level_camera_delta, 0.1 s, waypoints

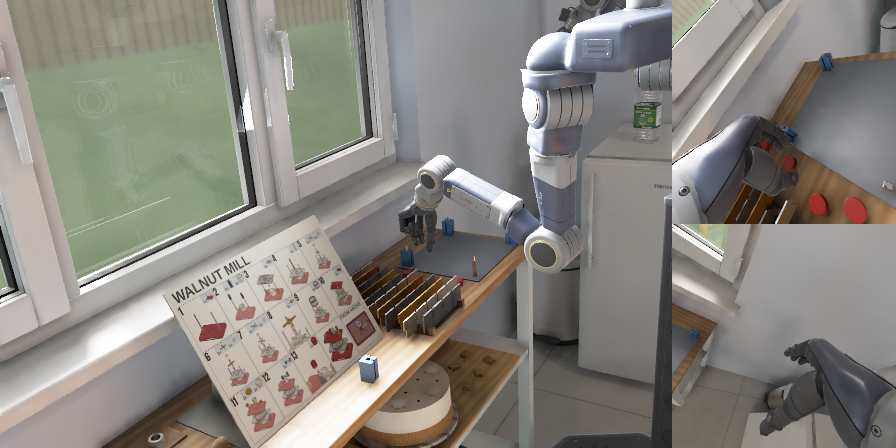R 580 284 1880, 0 100 0, -65 0 76, 96, tips 15 -12 123, 21 106 124, 4 106 125, -13 107 122, -28 104 102. L 157 612 1546, 0 100 0, 37 0 -93, 37, tips 15 -21 125, 23 -72 125, 6 -72 125, -10 -40 66, -21 -40 59. Base. Camera 706, -3 33 94, 99 10 0

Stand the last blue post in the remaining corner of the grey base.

R500500501500500500500 L473500430500516500501t500499500i500500500m500500500r500501499l501500498 B500500500
